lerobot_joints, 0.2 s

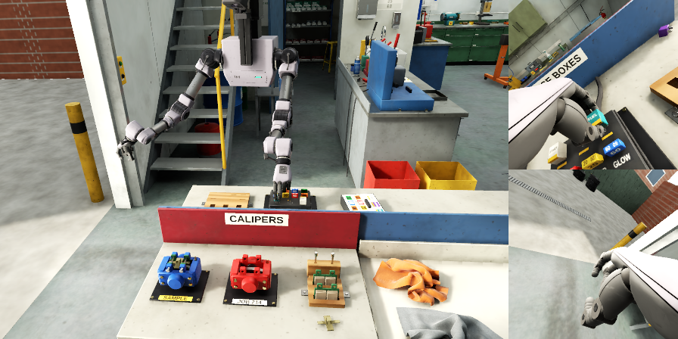R joints 21 29 62 -9 -93 101, 432 -625 67, 0 0 -100, -39 -92 0, 24, tips 15 20 109, 23 74 110, 5 43 74, -11 40 66, -27 37 60. L joints 34 -2 58 -4 -48 8, 691 259 75, 11 -3 -99, -99 -9 -10, 22, tips 15 -28 124, 22 -65 125, 5 -65 126, -12 -43 55, -28 -40 51. Torso joints 604. Base. Camera 2029 472 884, -87 -20 -45, -21 98 -3
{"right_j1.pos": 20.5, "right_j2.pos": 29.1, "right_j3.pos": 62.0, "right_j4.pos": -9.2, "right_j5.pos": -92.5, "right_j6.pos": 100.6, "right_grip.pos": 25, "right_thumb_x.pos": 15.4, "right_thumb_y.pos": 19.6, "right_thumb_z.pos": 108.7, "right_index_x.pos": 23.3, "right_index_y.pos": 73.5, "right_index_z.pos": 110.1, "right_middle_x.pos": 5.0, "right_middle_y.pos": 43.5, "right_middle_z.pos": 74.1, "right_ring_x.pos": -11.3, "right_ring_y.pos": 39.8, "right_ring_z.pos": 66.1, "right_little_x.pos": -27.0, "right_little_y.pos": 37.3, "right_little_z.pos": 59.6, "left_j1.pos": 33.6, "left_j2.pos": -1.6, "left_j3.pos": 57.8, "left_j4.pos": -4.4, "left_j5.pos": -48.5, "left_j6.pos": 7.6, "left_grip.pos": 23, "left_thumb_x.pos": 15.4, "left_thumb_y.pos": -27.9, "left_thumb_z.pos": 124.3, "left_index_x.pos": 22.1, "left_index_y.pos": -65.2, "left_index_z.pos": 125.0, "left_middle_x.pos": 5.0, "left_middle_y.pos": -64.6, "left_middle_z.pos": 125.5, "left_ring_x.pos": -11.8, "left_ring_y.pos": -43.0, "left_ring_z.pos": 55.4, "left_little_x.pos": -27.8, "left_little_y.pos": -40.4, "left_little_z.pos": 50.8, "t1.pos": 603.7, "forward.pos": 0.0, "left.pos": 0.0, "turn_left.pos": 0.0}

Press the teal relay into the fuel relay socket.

{"right_j1.pos": 20.5, "right_j2.pos": 29.1, "right_j3.pos": 62.0, "right_j4.pos": -9.2, "right_j5.pos": -92.5, "right_j6.pos": 100.6, "right_grip.pos": 25, "right_thumb_x.pos": 15.2, "right_thumb_y.pos": 19.4, "right_thumb_z.pos": 108.7, "right_index_x.pos": 23.5, "right_index_y.pos": 73.5, "right_index_z.pos": 110.1, "right_middle_x.pos": 5.0, "right_middle_y.pos": 43.3, "right_middle_z.pos": 74.3, "right_ring_x.pos": -11.3, "right_ring_y.pos": 39.8, "right_ring_z.pos": 66.2, "right_little_x.pos": -27.0, "right_little_y.pos": 37.3, "right_little_z.pos": 59.7, "left_j1.pos": 33.6, "left_j2.pos": -1.7, "left_j3.pos": 59.6, "left_j4.pos": -4.4, "left_j5.pos": -50.0, "left_j6.pos": 7.5, "left_grip.pos": 7, "left_thumb_x.pos": 18.2, "left_thumb_y.pos": -56.1, "left_thumb_z.pos": 114.2, "left_index_x.pos": 21.2, "left_index_y.pos": -51.2, "left_index_z.pos": 120.7, "left_middle_x.pos": 5.0, "left_middle_y.pos": -49.6, "left_middle_z.pos": 119.5, "left_ring_x.pos": -11.6, "left_ring_y.pos": -42.6, "left_ring_z.pos": 55.8, "left_little_x.pos": -27.6, "left_little_y.pos": -40.5, "left_little_z.pos": 50.9, "t1.pos": 604.1, "forward.pos": 0.0, "left.pos": 0.0, "turn_left.pos": 0.0}
